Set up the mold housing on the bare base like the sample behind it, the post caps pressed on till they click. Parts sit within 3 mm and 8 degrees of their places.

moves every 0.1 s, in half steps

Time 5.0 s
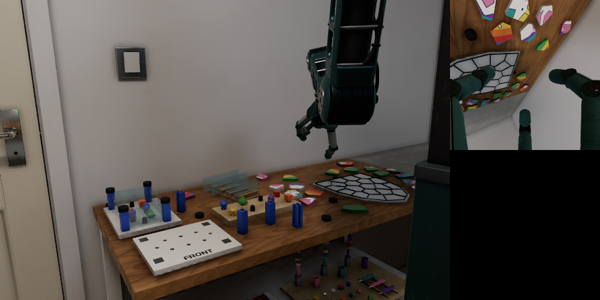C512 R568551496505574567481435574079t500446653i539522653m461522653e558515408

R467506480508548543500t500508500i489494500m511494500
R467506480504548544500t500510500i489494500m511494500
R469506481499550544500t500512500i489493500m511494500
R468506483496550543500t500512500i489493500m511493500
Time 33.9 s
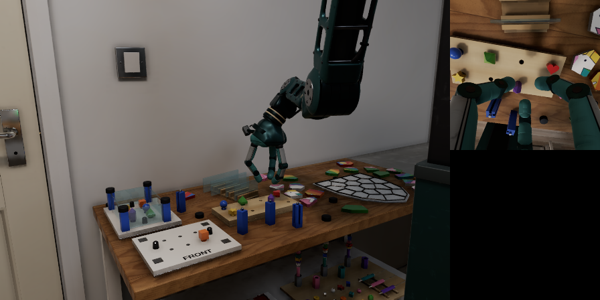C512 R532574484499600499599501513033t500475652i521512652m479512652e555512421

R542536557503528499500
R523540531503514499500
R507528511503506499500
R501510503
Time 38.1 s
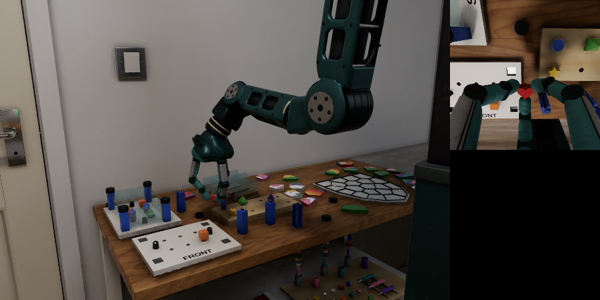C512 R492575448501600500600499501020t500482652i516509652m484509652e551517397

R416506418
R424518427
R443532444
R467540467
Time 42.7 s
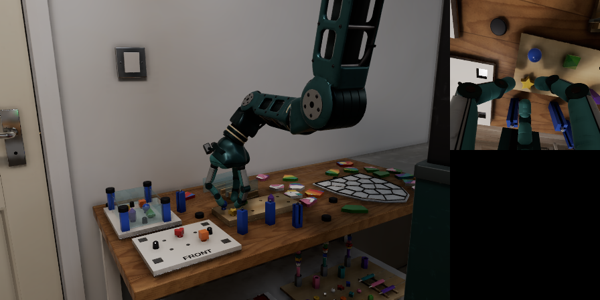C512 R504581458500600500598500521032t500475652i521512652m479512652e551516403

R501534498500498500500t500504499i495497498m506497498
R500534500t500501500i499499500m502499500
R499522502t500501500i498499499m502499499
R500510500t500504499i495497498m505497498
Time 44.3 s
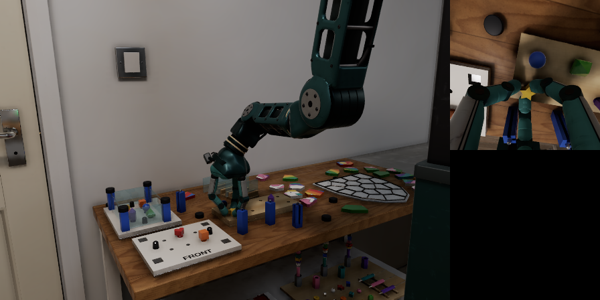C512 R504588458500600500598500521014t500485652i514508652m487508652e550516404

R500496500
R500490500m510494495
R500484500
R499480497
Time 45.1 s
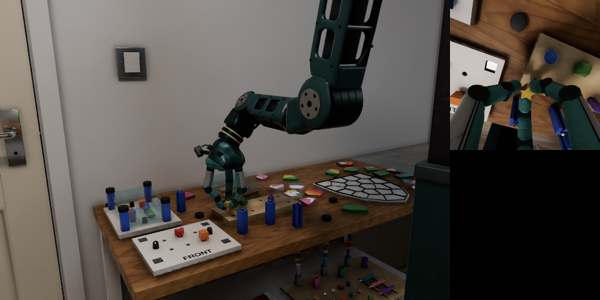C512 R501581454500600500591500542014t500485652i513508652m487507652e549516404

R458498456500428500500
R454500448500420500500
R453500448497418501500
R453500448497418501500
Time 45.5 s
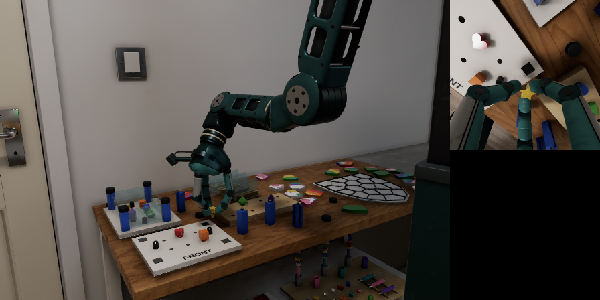C512 R491581444500600500554500584014t500485652i513508652m487507652e543515407

R455500453498424499500
R460502457498432499500
R469508466498450499500
R479512476500468500500
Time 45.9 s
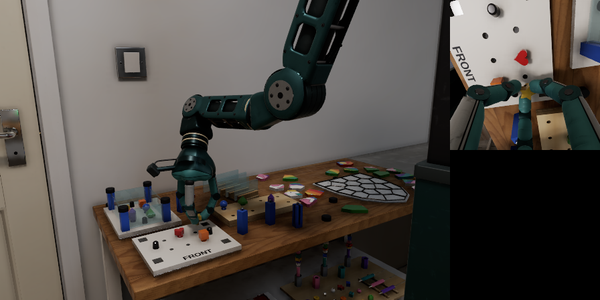C512 R484582436501600500516500599014t500485652i513508652m487507652e535512410

R489508490500484500500
hold
hold
R502500501
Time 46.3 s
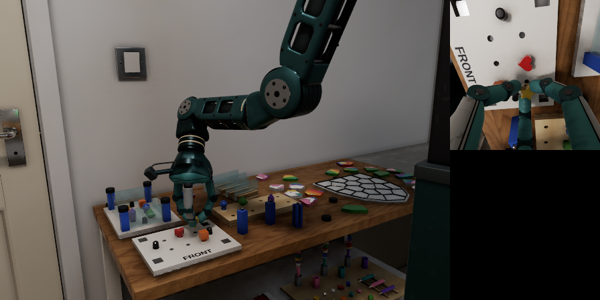C512 R483583434501600500509500600014t500485652i513508652m487507652e533512410

hold
R502504501499500502500
R502510501
R502512501497498501500
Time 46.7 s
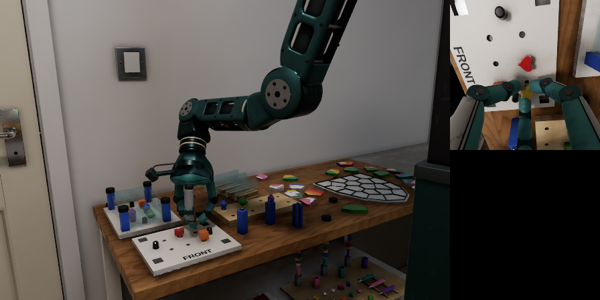C512 R483585434500600500509500600014t500485652i513508652m487507652e534512410

R502512501
R499512502
R500512500
R500512500
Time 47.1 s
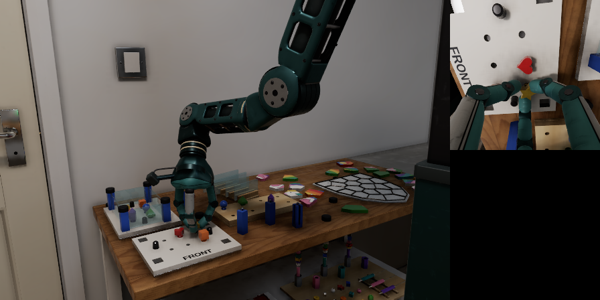C512 R483587435499600499508501600014t500485652i513508652m487507652e533511411

R501510498
hold
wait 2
R500502500t500504498i494497497m506497497
R500504500t500501500i499500500m501500500
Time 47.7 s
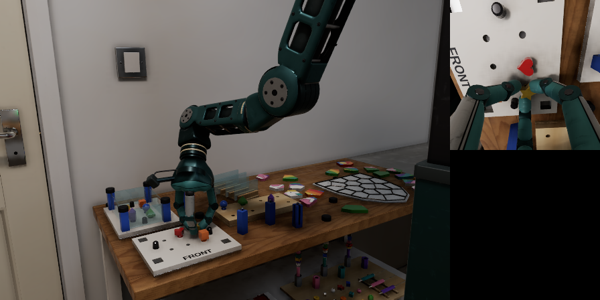C512 R483588435500600499508501600014t500485652i513508652m487507652e533511411

Rt500499500i501500500m499500500
Rt500498500i501501500m499501500
Rt500498500i502501500m498501500
R500498500t500497500i502501500m498501500
R500492500t500494500i505503500m495503500
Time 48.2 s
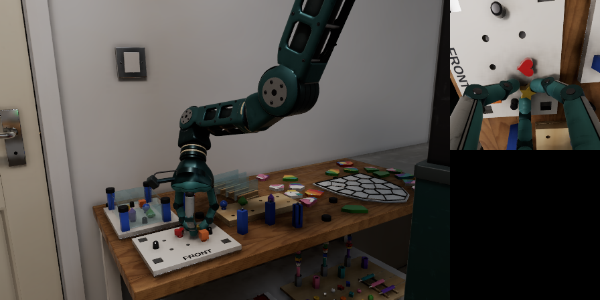C512 R483588435500600499508501600020t500482653i516509652m485509652e532511411

R500486500m495503500
R502478501
R502470501
R502466505500508500500
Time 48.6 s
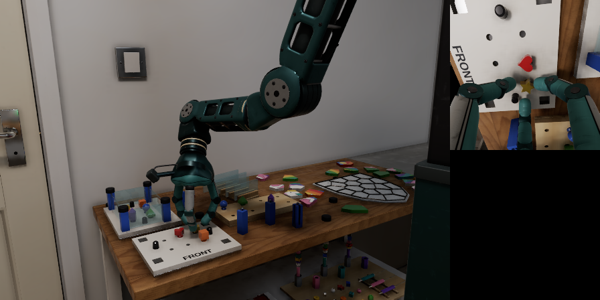C512 R484585435499600499508501600030t500477653i520512652m480511652e534512411

R503468510500518500500
R510474525500536500500
R518482540500554500500
R526490553500570500500
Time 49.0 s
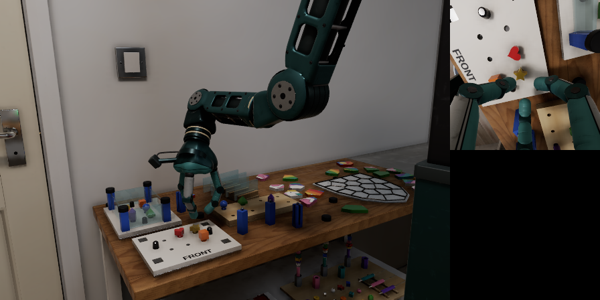C512 R485579439499600499531501595030t500476653i520512652m480512652e537513410

R529496563501578498500
R530500566501580498500
R530500567500582500500
R530500566500582500500
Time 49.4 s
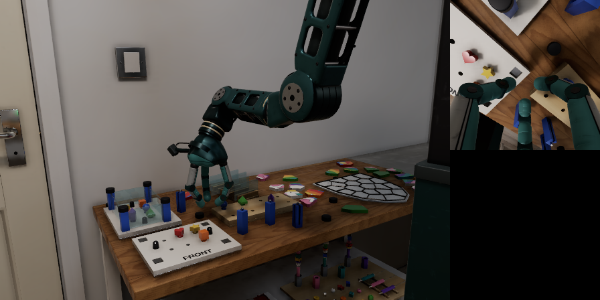C512 R491578453499600499578501563030t500477652i520512652m480512652e543514410

R530500566503580499500
R528500560503574499500
R526502553503566499500
R520510541501550498500
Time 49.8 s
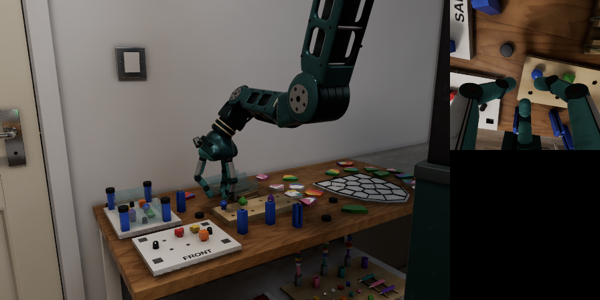C512 R497578465500600499599500515030t500476652i520512652m480512652e546514410

R514516528500532500500
R506512515502514501500
hold
hold
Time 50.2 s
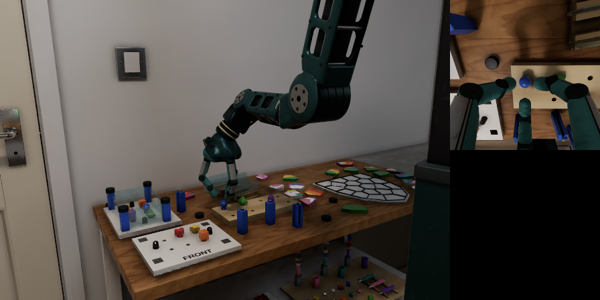C512 R499580469500600500600500500030t500477652i520512652m480512652e546514411

hold
hold
R500518500
R500536500
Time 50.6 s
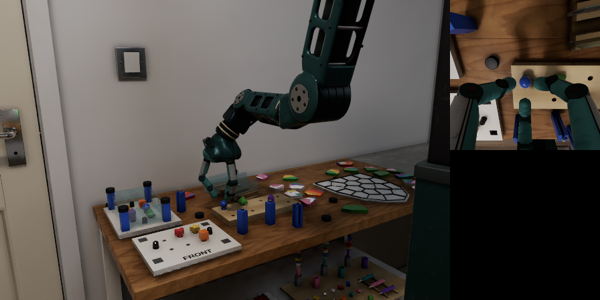C512 R499582469500600500600500500030t500477652i520512652m480512652e546514411

R500536500
R500524500
R500512500500500500500
hold
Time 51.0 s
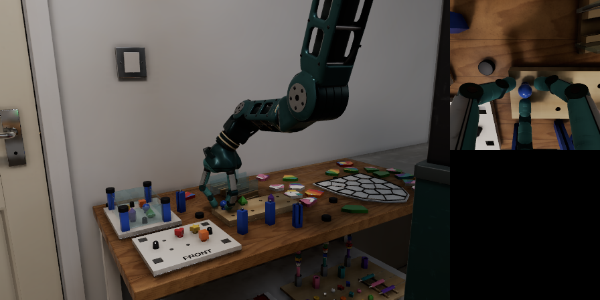C512 R499587469500600500600500501030t500477652i520512652m480512652e546514412

hold
hold
Rt500505500i496498500m504498500
hold
Rt500505500i496498500m504497500
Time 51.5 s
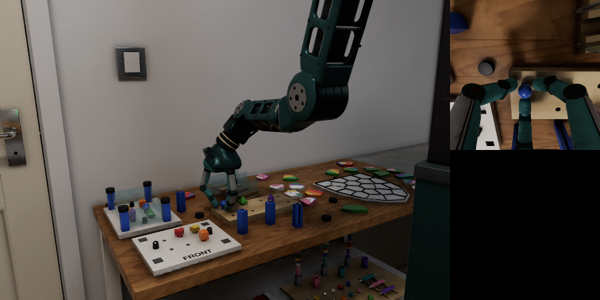C512 R499587469500600500600500500024t500480653i518510653m482510653e546514412

Rt500505500i496497500m504497500
Rt500505500i496497500m504497500
Rt500501500i498499500m501500500
Rt500503498i496497497m505497497
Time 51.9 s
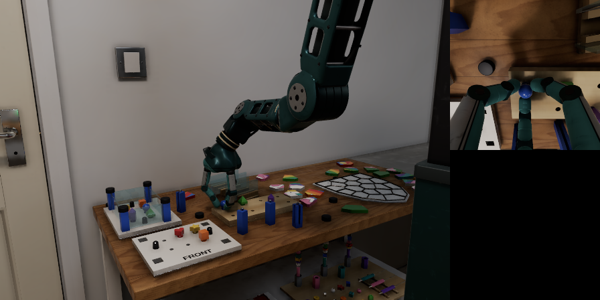C512 R499587469500600500600500500018t500483653i516509653m484509653e546514412

Rt500506496i491495495m509495495
Rt500509496i489494494m512493494
Rm511494494
R500498500
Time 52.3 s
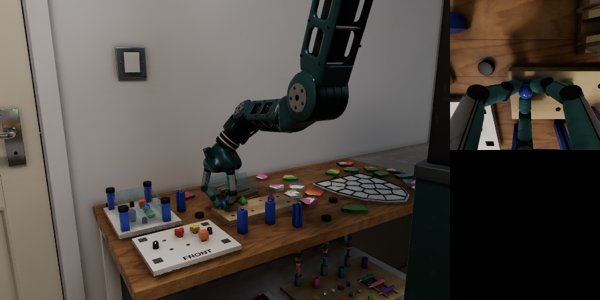C512 R499587469500600500600500500016t500484652i515508652m486508652e546514412

R500494500t500508496
R500488500
R500480500
R498472495500498500500
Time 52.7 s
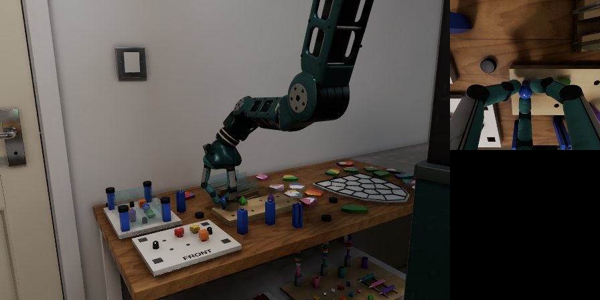C512 R499584469500600500600500501016t500484652i515508652m486508652e546514411

R494462485500494500500
R485464463500488500500
R476474435500478500500
R466488408498472499500
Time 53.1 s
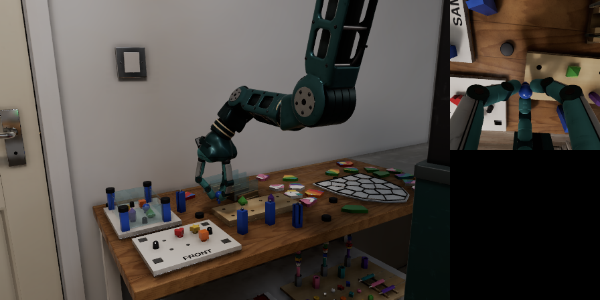C512 R495578459500600500599500512016t500484652i515508652m486508652e547515406

R459494393498466499500
R455498385500464500500
R454500382500464500500
R458504388500466500500
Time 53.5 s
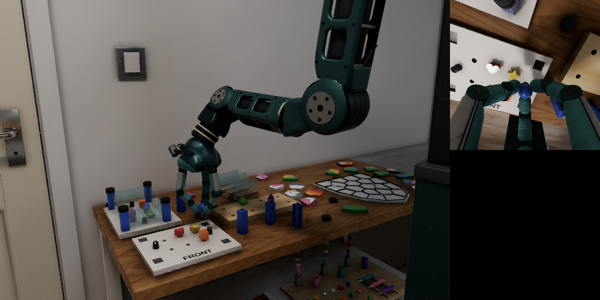C512 R486578436501600501593499536016t500484652i515508652m486508652e550517397

R461506398497468501500
R471514420497476501500
R479526450497484501500
R490528475
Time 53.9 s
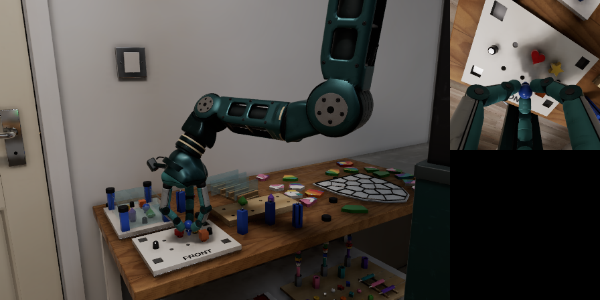C512 R481582421501600500586499550016t500484652i515508652m486508652e551517394

R494516492
hold
R500500500500498500500
hold
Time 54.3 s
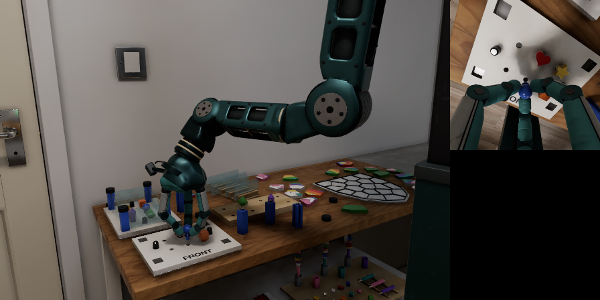C512 R481583420501600500586500551016t500484652i515508652m486508652e551517394

hold
R499502502
R499506502501500503500
R502510501
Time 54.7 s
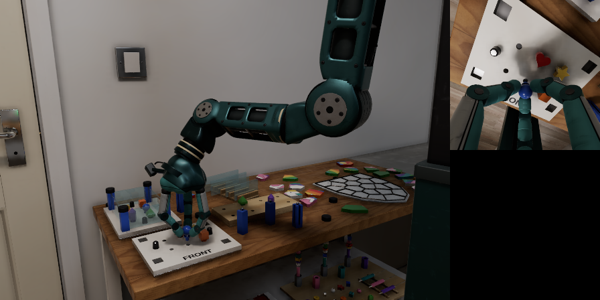C512 R481583421500600500586500551016t500484652i515508652m486508652e551517394

R503514499
R502514501
R499512502
R499510502
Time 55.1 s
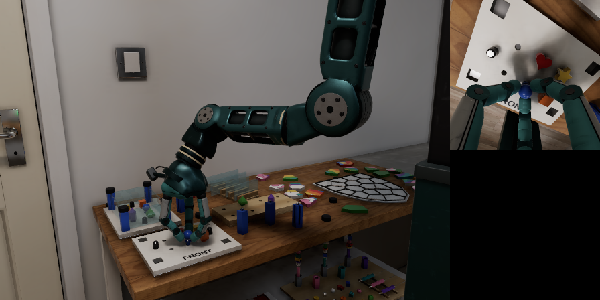C512 R481586421500600500586500551016t500484652i515508652m486508652e551517394

R500510500
R500508500
hold
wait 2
R500502500t500504498i494496497m506497497
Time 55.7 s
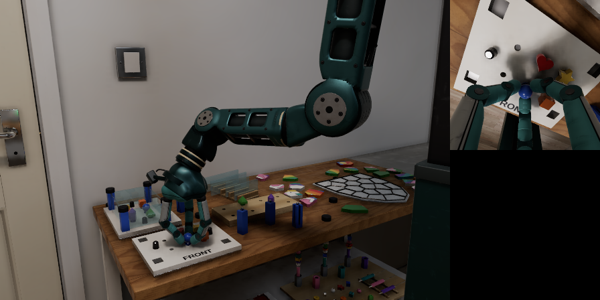C512 R481587421500600500586500551016t500484652i515508652m486508652e551517394

R500504500t500501500i499500500m501500500
Rt500499500i501500500m499500500
Rt500499500i501501500m499501500
R500500500t500498500i502501500m498501500
R500498500t500497500i502501500m498501500
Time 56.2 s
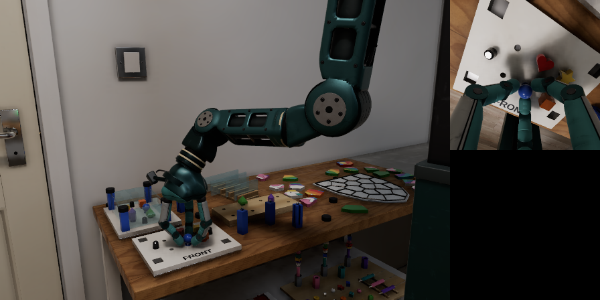C512 R481588421499600500586500551020t500482652i516509652m484509652e551517394

R500492500t500495500i504502500m496502500
R500484500
R500476500
R502466501
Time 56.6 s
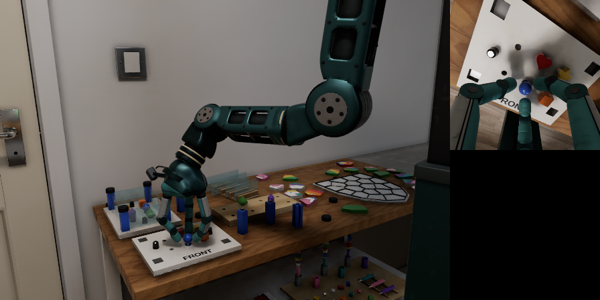C512 R481585421499600500586500551029t500477652i520511652m480511652e551517394

R506460508500506500500
R512460521500516500500
R526470547500534500500
R539482571500550500500
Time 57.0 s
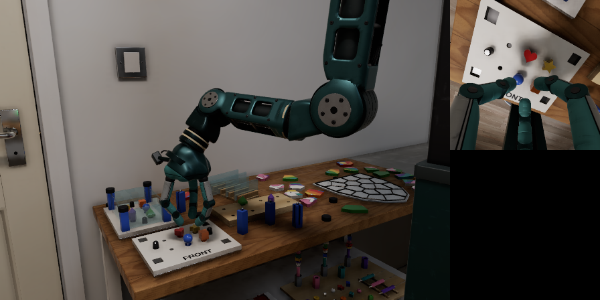C512 R483577425499600500591501541029t500477652i520512653m480512652e553517393

R551492592500562500500
R558496603501570498500
R561500606501574498500
R560500608501574498500
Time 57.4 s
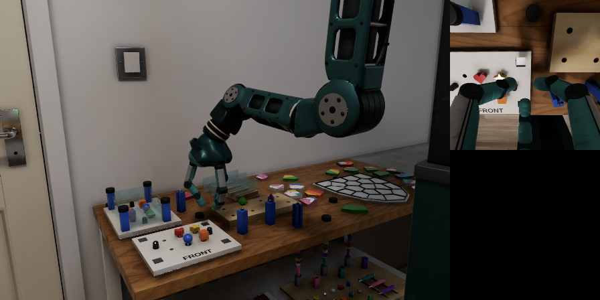C512 R493576443499600500600501501030t500477652i520512653m480512652e554517393

R558500607500574500500
R558500607501572498500
R555502597501568498500
R548504589503560499500
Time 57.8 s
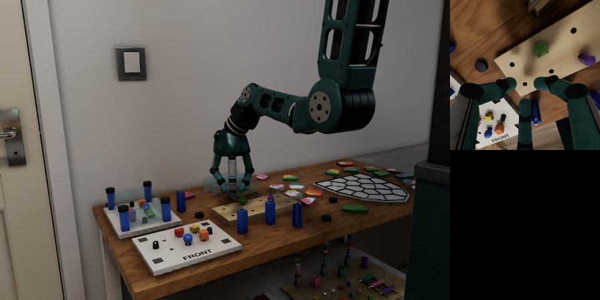C512 R505576464500600499587500451030t500477652i520512653m480512652e552517399

R535516563503542499500
R520524539501522498500
R509520516501510498500
R502508505
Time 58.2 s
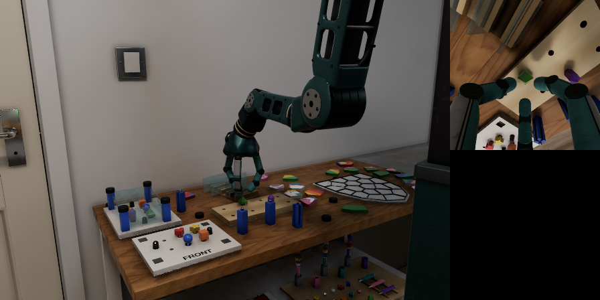C512 R512580476500600499571499430030t500477652i520512653m480512652e551516404

hold
hold
R500522500502498501500
R499544502
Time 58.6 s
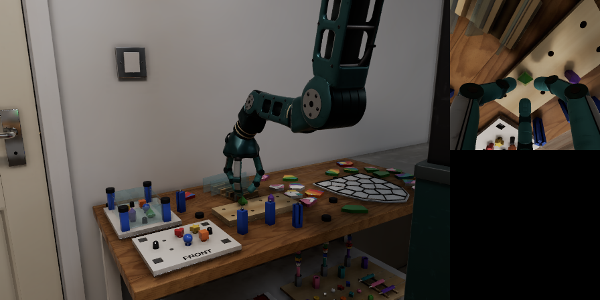C512 R512581476500600500571500430030t500477652i520512653m480512652e551516404

R500544500
R497526501
R498512499
hold
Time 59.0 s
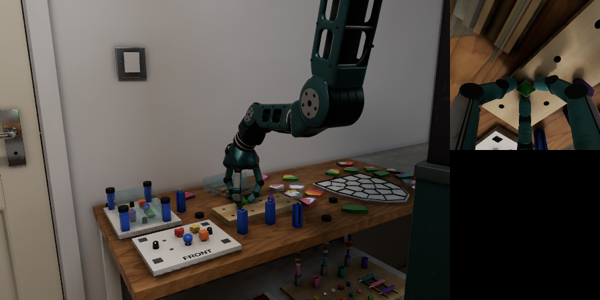C512 R511588476500600500571500430030t500477652i520512653m480512652e550516405

hold
Rt500503500i497499500m502499500
Rt500505500i496497500m504497500
Rt500505500
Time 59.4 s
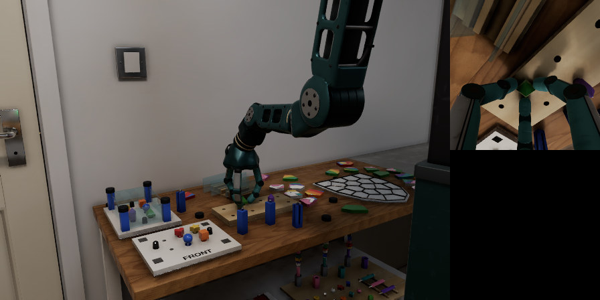C512 R512588476500600500571500430025t500480652i518511653m482511653e550516405

Rt500505500i495497500m505497500
Rt500501500i499499500m501499500
Rt500503498i495497497m505497497
Rt500506497i491495495m509495495
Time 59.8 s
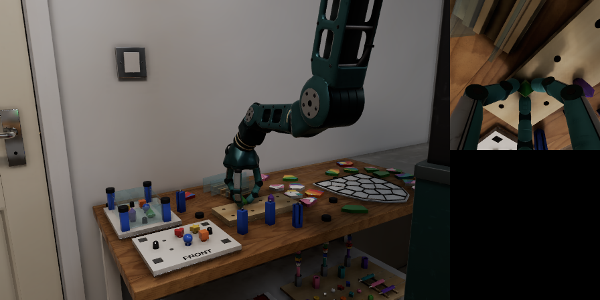C512 R512588476500600500571500430021t500482653i516509653m483510653e550516405

Rt500509496i489493494m512493494
Rm511494494
R500496500
R500492500
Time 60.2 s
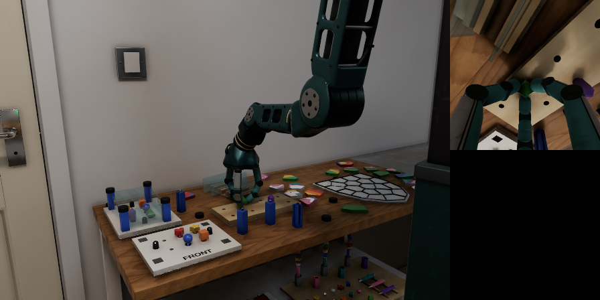C512 R512588476500600500571500430019t500483652i516509652m484509652e550516405

R500484500
R500476500
R494468492500494500500
R488462481500484500500
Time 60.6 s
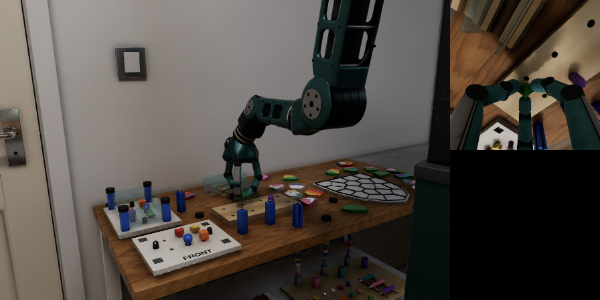C512 R511582475500600501573501432019t500483652i516509652m484509652e551516403

R473468457500464500500
R458480432500446500500
R444492413498432499500
R437498402498426499500
